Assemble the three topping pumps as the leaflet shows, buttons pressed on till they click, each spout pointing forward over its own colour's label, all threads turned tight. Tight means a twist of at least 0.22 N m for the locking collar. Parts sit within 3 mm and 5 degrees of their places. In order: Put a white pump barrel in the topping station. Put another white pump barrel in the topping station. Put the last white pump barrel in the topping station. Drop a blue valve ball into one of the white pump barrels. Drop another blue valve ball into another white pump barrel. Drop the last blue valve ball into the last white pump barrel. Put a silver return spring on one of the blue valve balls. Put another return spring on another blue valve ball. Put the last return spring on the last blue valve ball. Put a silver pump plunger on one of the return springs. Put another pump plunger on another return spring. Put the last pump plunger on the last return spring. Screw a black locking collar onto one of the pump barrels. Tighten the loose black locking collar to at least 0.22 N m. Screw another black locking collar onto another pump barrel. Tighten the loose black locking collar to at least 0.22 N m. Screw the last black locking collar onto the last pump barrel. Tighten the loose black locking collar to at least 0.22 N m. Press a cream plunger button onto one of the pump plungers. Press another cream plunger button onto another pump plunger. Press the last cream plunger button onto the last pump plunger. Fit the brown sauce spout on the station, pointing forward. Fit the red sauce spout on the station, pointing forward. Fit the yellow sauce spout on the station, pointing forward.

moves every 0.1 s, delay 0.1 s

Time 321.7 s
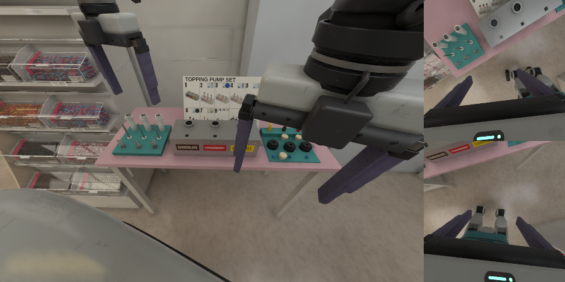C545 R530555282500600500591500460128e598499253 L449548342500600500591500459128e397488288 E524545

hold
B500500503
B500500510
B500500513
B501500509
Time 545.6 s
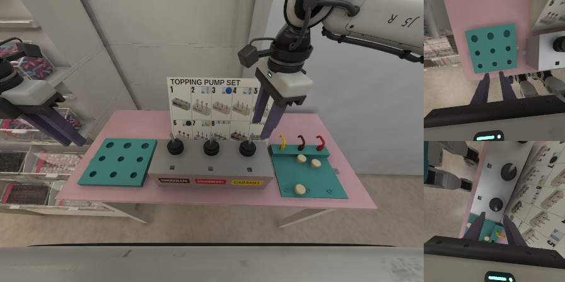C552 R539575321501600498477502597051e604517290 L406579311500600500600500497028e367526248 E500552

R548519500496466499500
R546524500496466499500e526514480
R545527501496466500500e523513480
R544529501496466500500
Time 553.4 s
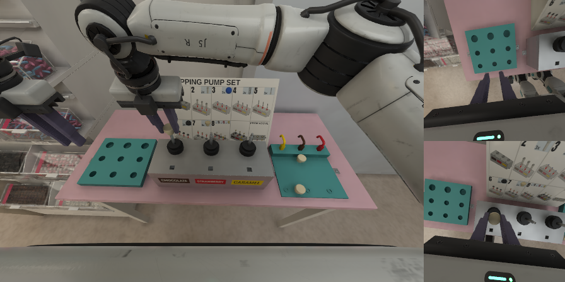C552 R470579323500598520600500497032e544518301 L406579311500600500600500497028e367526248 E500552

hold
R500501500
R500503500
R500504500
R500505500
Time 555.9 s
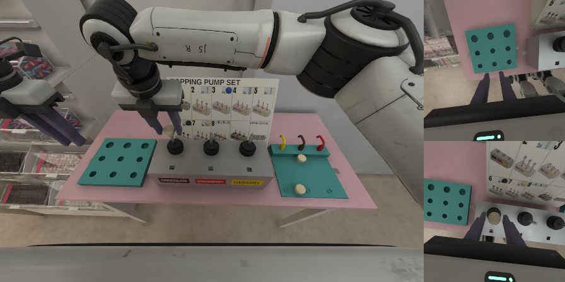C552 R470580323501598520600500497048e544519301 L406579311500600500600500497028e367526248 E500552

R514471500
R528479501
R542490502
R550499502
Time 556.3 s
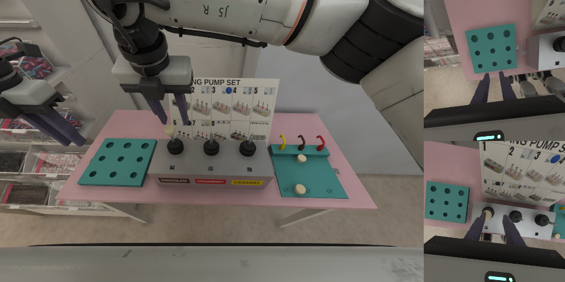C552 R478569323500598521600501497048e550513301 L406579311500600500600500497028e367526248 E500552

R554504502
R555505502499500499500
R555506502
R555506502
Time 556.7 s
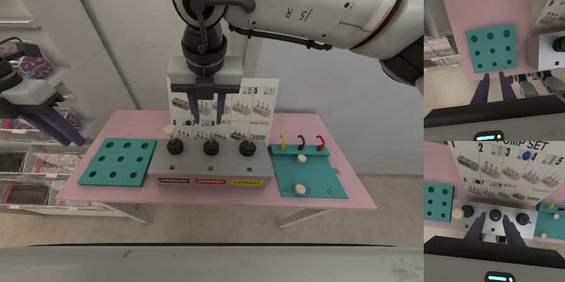C552 R502570324500598521600501497048e573515301 L406579311500600500600500497028e367526248 E500552

R555505502
R555505502
R555506502
R554507502
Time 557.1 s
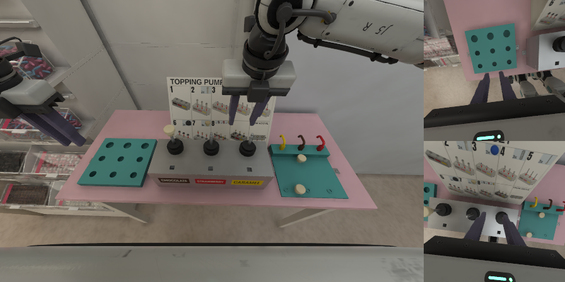C552 R526573325500598521600501497048e595519295 L406579311500600500600500497028e367526248 E500552

R553511502
R552516502
R551521502
R549525501
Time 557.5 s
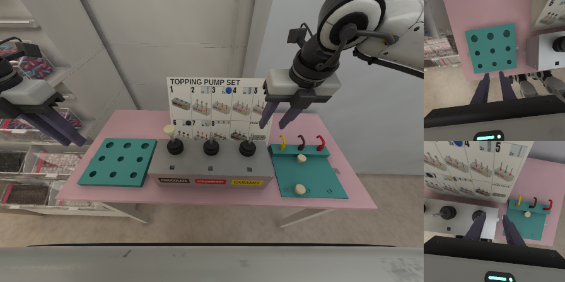C552 R549578326500598521600501497048e614524283 L406579311500600500600500497028e367526248 E500552

R547528501e529512466
R545530502
R545530502
R546530502
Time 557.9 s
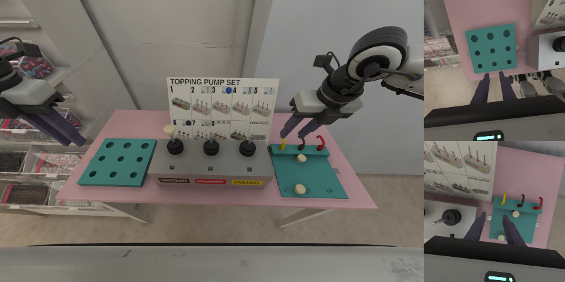C552 R570591326500598520600500497048e627530268 L406579311500600500600500497028e367526248 E500552

R545531502
R542533501
R536539501
R528543501
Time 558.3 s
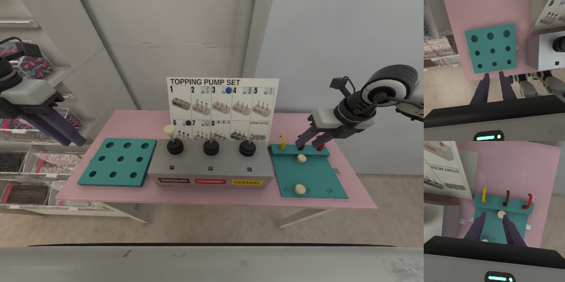C552 R589605327500598520600500497048e634535255 L406579311500600500600500497028e367526248 E500552

R516537501
R507528500
R502515500
hold
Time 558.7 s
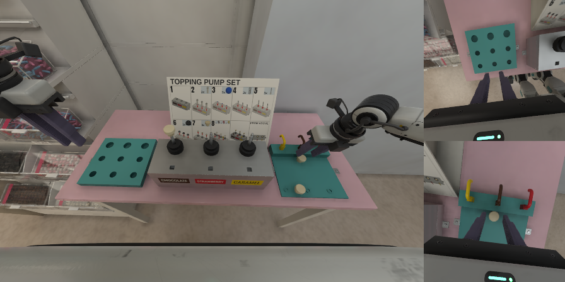C552 R595620327501598520600500497048e635539252 L406579311500600500600500497028e367526248 E500552

hold
hold
R500509501
R500518501
R499520500
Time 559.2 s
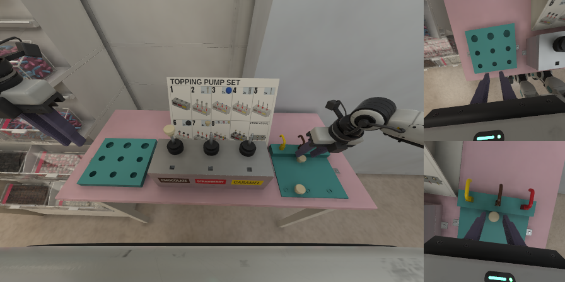C552 R596622327501598520600500497048e635539252 L406579311500600500600500497028e367526248 E500552

R499517500
R500510500
hold
hold
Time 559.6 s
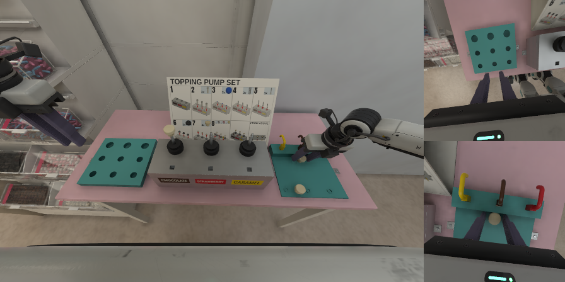C552 R595629327501598520600500497048e634541254 L406579311500600500600500497028e367526248 E500552

hold
R500500500501500500478
Re500495501
R500500500
hold
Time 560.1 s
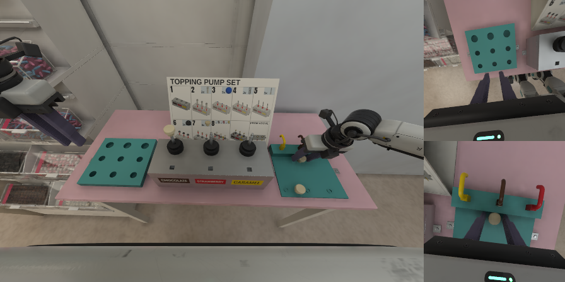C552 R595629327501598521600500497045e634541253 L406579311500600500600500497028e367526248 E500552

hold
hold
R500500500500500500492
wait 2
R500486500
R500471500
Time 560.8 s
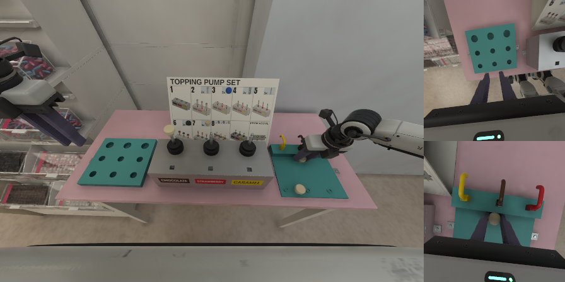C552 R595629327501598521600500497032e634540254 L406579311500600500600500497028e367526248 E500552

R497460500
R493454499
R485453499499500500500
R476456499
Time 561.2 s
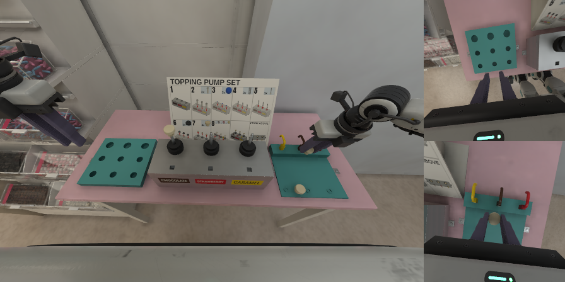C552 R593610327501598522600500497032e635537251 L406579311500600500600500497028e367526248 E500552

R467461498
R461466498
R458470498
R456471498
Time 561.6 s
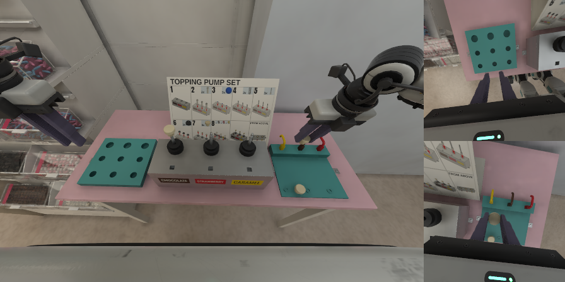C552 R578593326501598521600500497032e632533259 L406579311500600500600500497028e367526248 E500552

R456471498e481486531
R457472497e479484530
R456473497e475484531
R455474498e471484531
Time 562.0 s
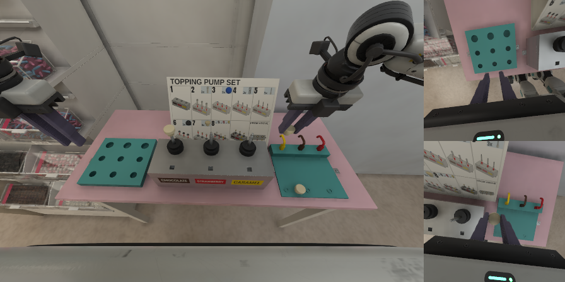C552 R559581325501598521600500497032e624528273 L406579311500600500600500497028e367526248 E500552

R453478498e468484530
R451484497
R449489497
R448493497
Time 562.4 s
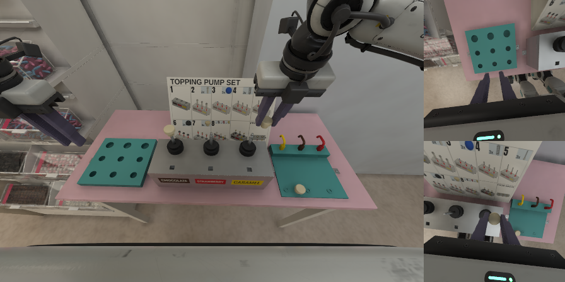C552 R538572324501598520600499497032e609521287 L406579311500600500600500497028e367526248 E500552

R448495497
R448496497
R449499497501500501500
R452503497
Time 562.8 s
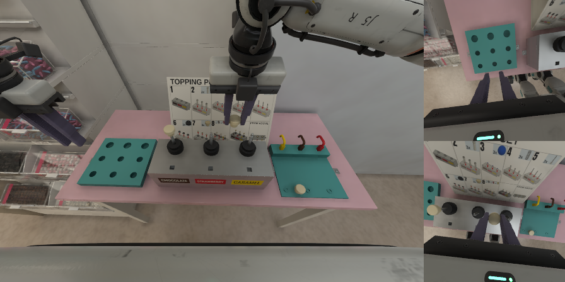C552 R515570323501598520600499496032e589517297 L406579311500600500600500497028e367526248 E500552

R464509498
R479513499
R492511500
R498505500
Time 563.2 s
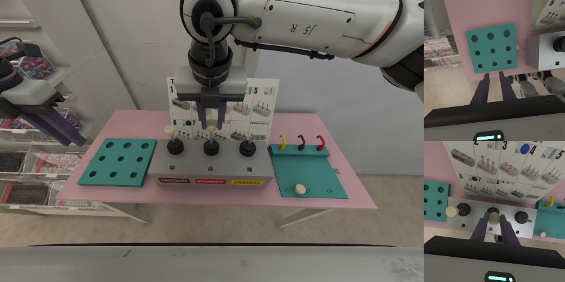C552 R501574322501598521600500496032e575517301 L406579311500600500600500497028e367526248 E500552

hold
hold
R500504500
R500508500
R500509500
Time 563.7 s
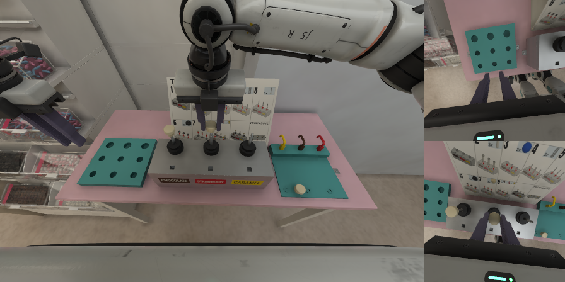C552 R501575322501598521600500497032e575518302 L406579311500600500600500497028e367526248 E500552

R500507500
R501504500
hold
hold
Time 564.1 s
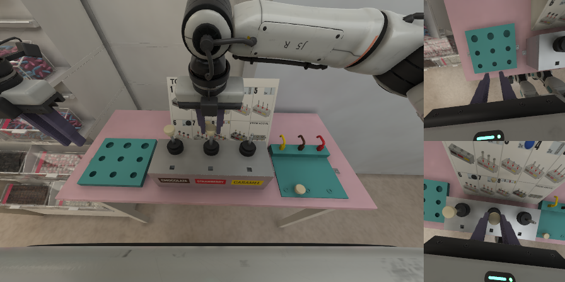C552 R501578322501598521600500497032e575519302 L406579311500600500600500497028e367526248 E500552

hold
R500501501
R500503501
R499505500
R499505500
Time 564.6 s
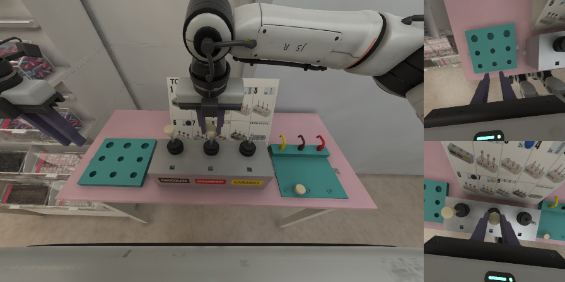C552 R501579322501598521600500496032e575520302 L406579311500600500600500497028e367526248 E500552

R500505500
R500506499
R500508499
R500510500
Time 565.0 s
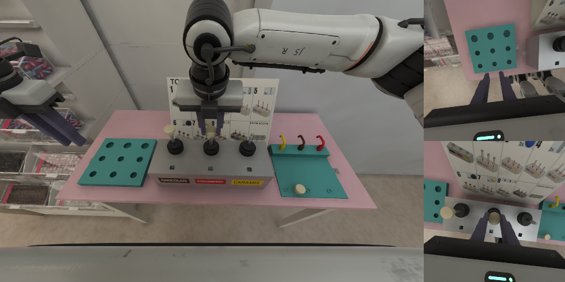C552 R501580322501598522600500496032e575521302 L406579311500600500600500497028e367526248 E500552

R500500501500500500500
R500500500499500500500
hold
hold
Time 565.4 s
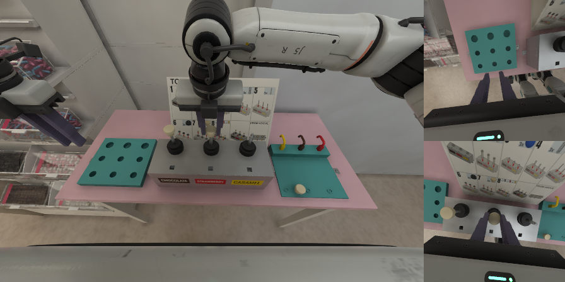C552 R501580322501598521600500496032e575520302 L406579311500600500600500497028e367526248 E500552

hold
hold
R500500500500500500516
hold
hold
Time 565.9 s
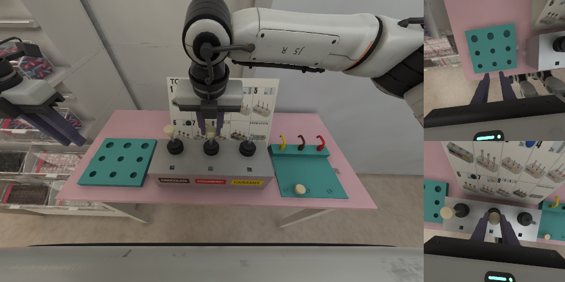C552 R501580322501598521600500496034e575520302 L406579311500600500600500497028e367526248 E500552

hold
hold
hold
R500486500
R502473499500499500500
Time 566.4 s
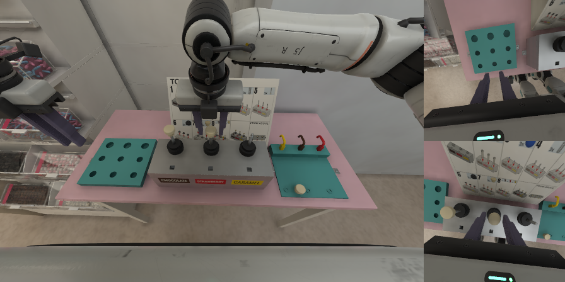C552 R501580322501598521600500496048e575520302 L406579311500600500600500497028e367526248 E500552

R512473496500497500500
R525482492499495500500
R538493488499494500500
R545503485500494500500
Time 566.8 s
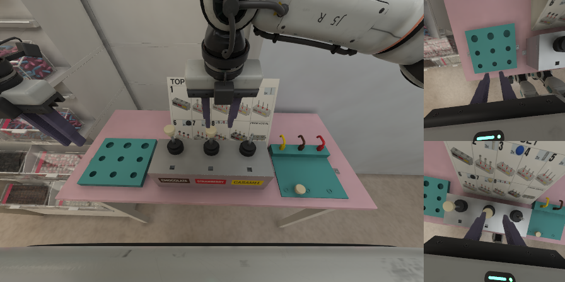C552 R509569320499598521600500502048e580516300 L406579311500600500600500497028e367526248 E500552

R549509483499494499500
R549511483499494499500
R548515484499494500500
R547519484499494500500
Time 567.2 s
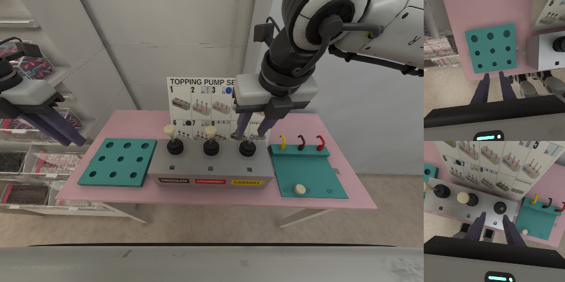C552 R530573312497598521599500511048e602520292 L406579311500600500600500497028e367526248 E500552

R545523485499494499500
R542527486499495499500
R541530486500495499500
R540532486500494499500
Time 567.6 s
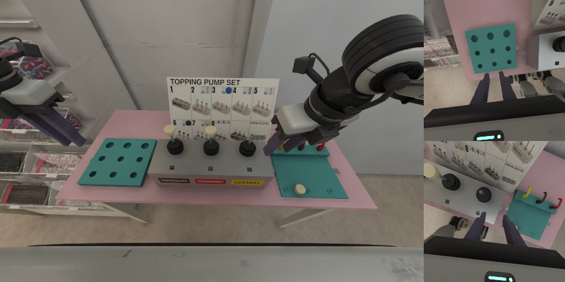C552 R549584306495598520598501520048e622529276 L406579311500600500600500497028e367526248 E500552

R538534487499494499500
R537534488499494500500
R537535487500494500500
R536536487501494500500
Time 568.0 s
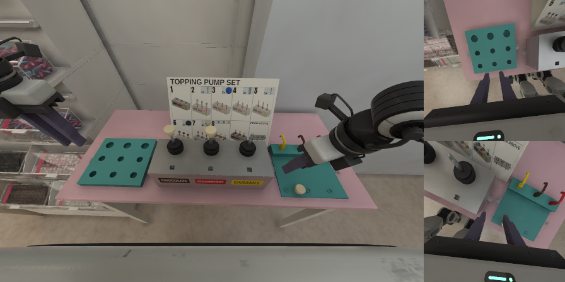C552 R566599300494598519596501529048e634535254 L406579311500600500600500497028e367526248 E500552

R533538489500494500500
R529538491500495499500
R520533493500496499500
R510525496500497500500
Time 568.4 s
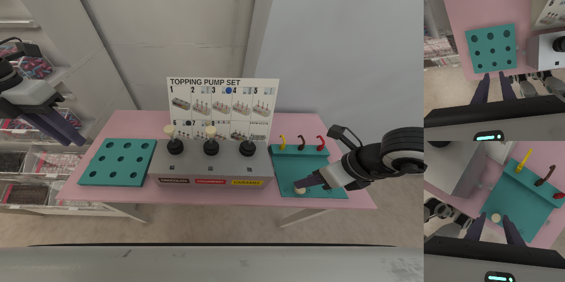C552 R579616296492598519593500537048e639536234 L406579311500600500600500497028e367526248 E500552

R504513499
R501504500
hold
hold
R500500500
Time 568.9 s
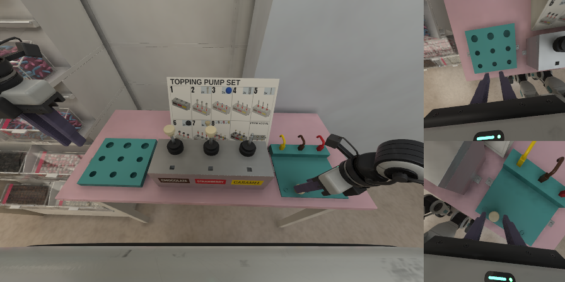C552 R581621295492598519592500539048e639536232 L406579311500600500600500497028e367526248 E500552

R500501500
R500509500
R500518500
R500520500
R500516500
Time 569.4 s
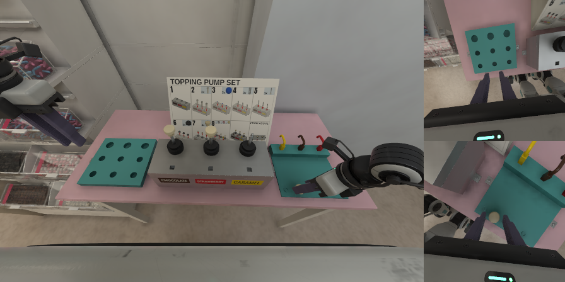C552 R581625295492598519592500539048e639537233 L406579311500600500600500497028e367526248 E500552

R500509500
R500503500
hold
R500500500
